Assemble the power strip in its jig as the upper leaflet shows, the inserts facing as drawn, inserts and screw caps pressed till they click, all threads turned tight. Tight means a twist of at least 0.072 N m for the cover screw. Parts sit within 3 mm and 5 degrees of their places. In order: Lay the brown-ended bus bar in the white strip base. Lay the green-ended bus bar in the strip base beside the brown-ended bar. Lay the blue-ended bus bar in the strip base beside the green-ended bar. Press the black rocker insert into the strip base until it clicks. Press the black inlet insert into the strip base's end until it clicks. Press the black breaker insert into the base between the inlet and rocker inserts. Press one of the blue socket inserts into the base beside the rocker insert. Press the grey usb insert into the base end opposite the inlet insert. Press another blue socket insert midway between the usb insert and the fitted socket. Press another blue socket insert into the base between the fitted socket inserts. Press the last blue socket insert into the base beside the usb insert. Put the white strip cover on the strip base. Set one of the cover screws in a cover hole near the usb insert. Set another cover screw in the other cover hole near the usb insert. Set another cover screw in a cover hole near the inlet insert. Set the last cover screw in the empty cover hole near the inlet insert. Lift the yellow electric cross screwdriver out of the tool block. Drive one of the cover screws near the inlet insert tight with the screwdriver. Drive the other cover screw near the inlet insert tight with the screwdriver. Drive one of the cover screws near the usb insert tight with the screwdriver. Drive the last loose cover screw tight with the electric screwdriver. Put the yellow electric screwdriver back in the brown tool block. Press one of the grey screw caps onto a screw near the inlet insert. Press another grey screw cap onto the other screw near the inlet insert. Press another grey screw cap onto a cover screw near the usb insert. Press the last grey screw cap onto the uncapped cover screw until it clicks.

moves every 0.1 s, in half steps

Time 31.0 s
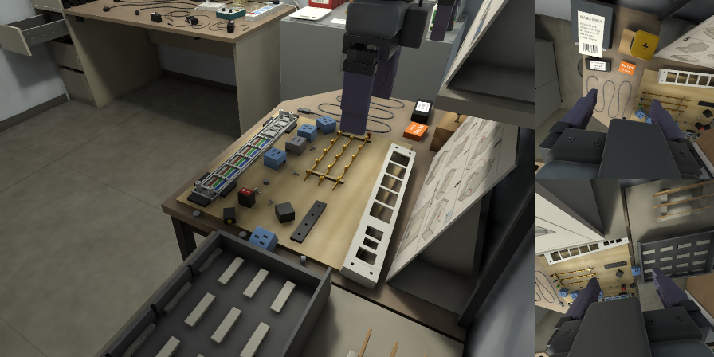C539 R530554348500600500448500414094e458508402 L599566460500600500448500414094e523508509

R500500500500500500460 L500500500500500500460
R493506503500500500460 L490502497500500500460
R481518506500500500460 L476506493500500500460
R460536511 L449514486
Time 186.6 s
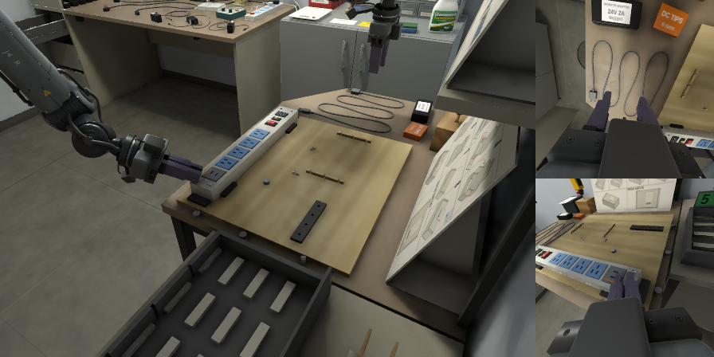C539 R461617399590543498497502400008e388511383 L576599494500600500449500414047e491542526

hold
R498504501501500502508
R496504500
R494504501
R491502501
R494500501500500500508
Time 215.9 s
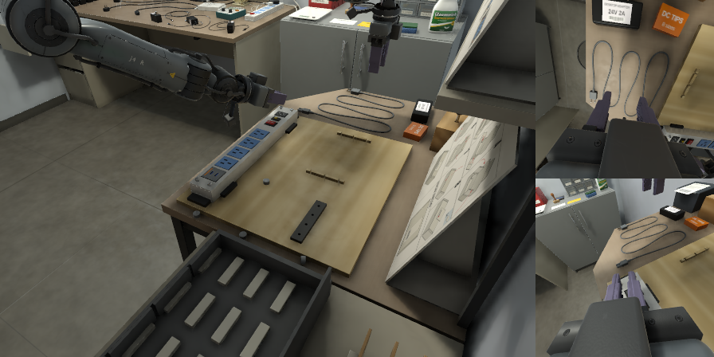C539 R507609472569546556563500422015e411533394 L576599494500600500449500414047e491542526

R482482392493540511500
R479488380493544511500
R479490372494546513500
R478490371494546513500
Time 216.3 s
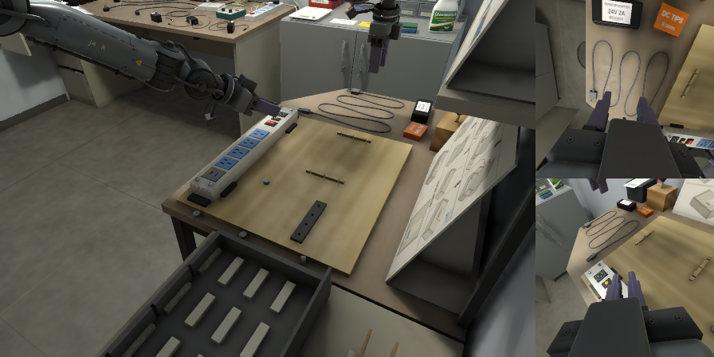C539 R503606446578555530535501406015e397524391 L576599494500600500449500414047e491542526

R477490372497546514500e461462486
R475490373497546514500e468464486
R475490373497546514500e472466489
R475490373499546514500
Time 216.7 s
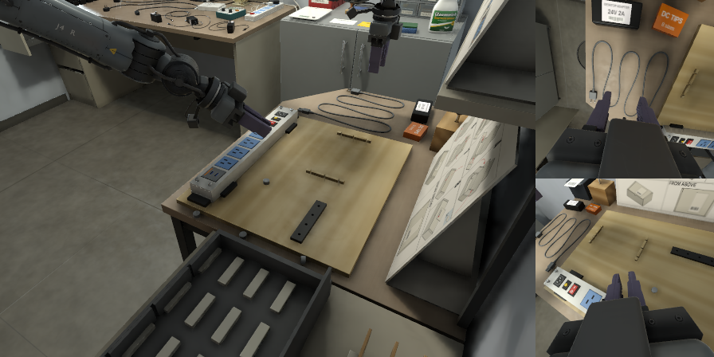C539 R497603419577564502502500400015e390515387 L576599494500600500449500414047e491542526

R472492372502548515500
R472490372502548515500
R472490375502546515500
R470490376504546514500
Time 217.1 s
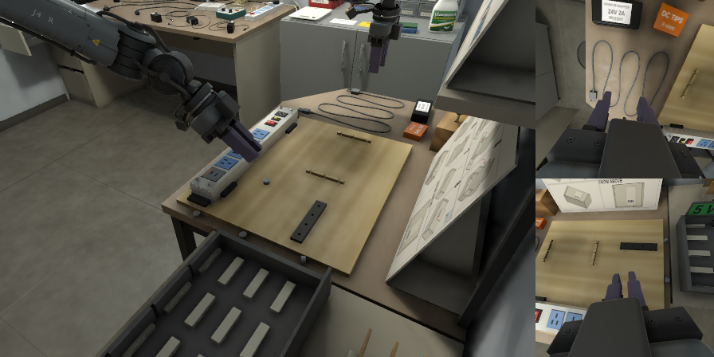C539 R491601391565573478468501405015e386509383 L576599494500600500449500414047e491542526

R470490376505546513500
R471490378505546513500
R470488376507546512500
R469488379509544511500
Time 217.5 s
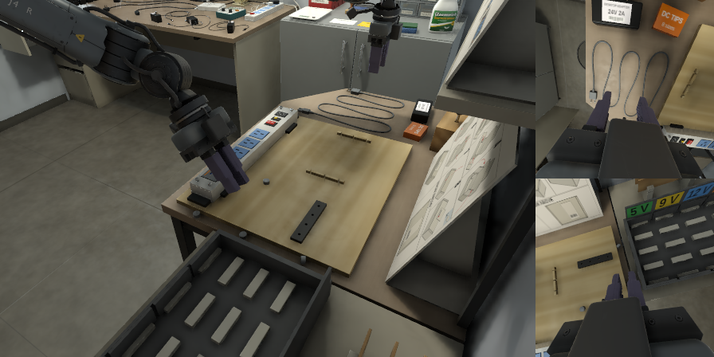C539 R485599364547580462437501422015e386504377 L576599494500600500449500414047e491542526

R467488380510544513500e510470450
R468488381512546512500e511476456
R471488382512546509500e510488473
R471490385511544507500e513508490
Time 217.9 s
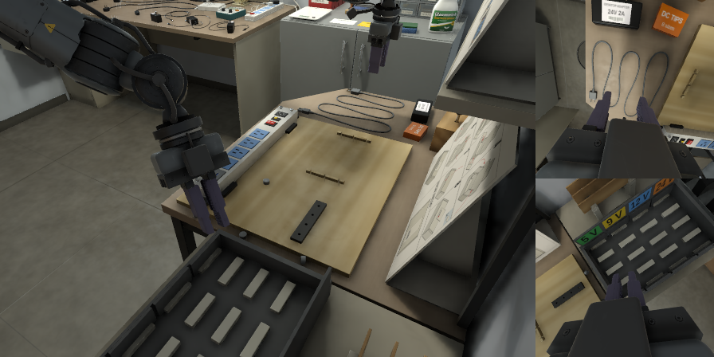C539 R478596337527586457415500448015e388499368 L576599494500600500449500414047e491542526

R472488395511542507500e517526501
R474490410512538504500e524536502
R480494435509526504500
R488498461507516503500
